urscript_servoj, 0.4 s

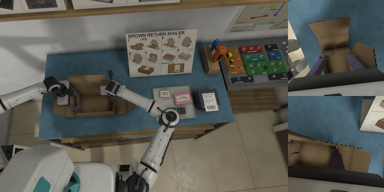R joints 82 32 -84 95 -107 77 -119, 549 -96 82, 29 15 -95, 6 -99 -14, 0. L joints 108 29 -118 91 -70 67 -33, 497 122 84, 1 -10 -99, 100 4 1, 81. Torso joints 376. Base. Camera 123 -264 1141, 35 -2 -94, -3 -100 1
servoj([1.4362, 0.5655, -1.4667, 1.6575, -1.8671, 1.3432, -2.0765]) # right
rq_move(255) # right
servoj([1.8864, 0.5030, -2.0541, 1.5864, -1.2290, 1.1613, -0.5833]) # left
rq_move(94) # left
set_torso([0.376])
set_base([0.000, 0.000, 0.0000])

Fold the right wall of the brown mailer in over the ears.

servoj([1.4643, 0.7068, -1.3646, 1.6166, -1.6027, 1.4353, -2.2831]) # right
rq_move(175) # right
servoj([1.8704, 0.5043, -2.0661, 1.5862, -1.2528, 1.1332, -0.5811]) # left
rq_move(84) # left
set_torso([0.375])
set_base([0.000, 0.000, -0.0001])
